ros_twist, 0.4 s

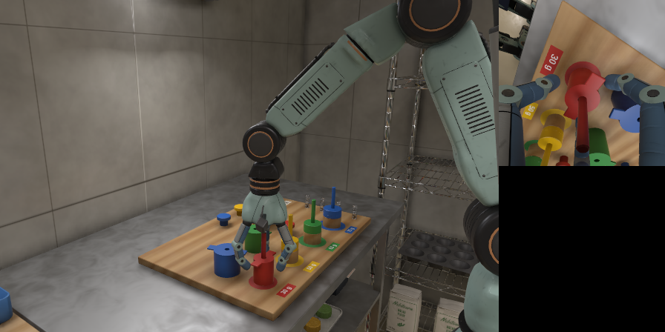R 358 136 76, 0 0 -100, 100 9 0, 62, tips 0 -39 147, 34 20 147, -33 19 147. Base. Camera -92 721 477, 62 -74 -26, -76 -64 0

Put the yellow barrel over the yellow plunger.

twist: {linear: {x: 0.049, y: -0.059, z: 0.113}, angular: {x: 0.00, y: 0.00, z: -0.06}}
gripper: {position: 0.062}
thumb: {thumb_x: 0.000, thumb_y: 0.000, thumb_z: 0.000}
index: {index_x: 0.000, index_y: 0.000, index_z: 0.000}
middle: {middle_x: 0.000, middle_y: 0.000, middle_z: 0.000}
cmd_vel: {linear: {x: 0.000, y: 0.000}, angular: {z: 0.000}}
